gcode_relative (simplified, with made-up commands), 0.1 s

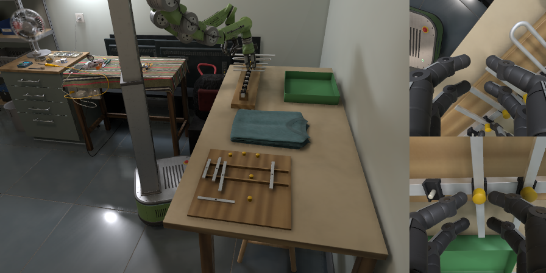R 590 103 120, 18 -8 -98, 38 92 0, 23, tips 18 -19 146, 18 20 146, -18 19 147, -18 -19 146. L 499 275 162, 0 0 -100, 96 27 0, 17, tips 18 17 146, 18 -16 146, -18 -16 147, -18 16 147. Base. Camera -2 -1671 827, 13 83 -54, 98 -19 -4

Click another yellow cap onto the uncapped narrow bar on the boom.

T1 G91 G1 X0.0 Y0.1 Z3.0 A0.0 B0.0 C0.0 S23.0
T2 G91 G1 X0.0 Y0.0 Z0.0 A0.0 B0.0 C0.0 S17.6
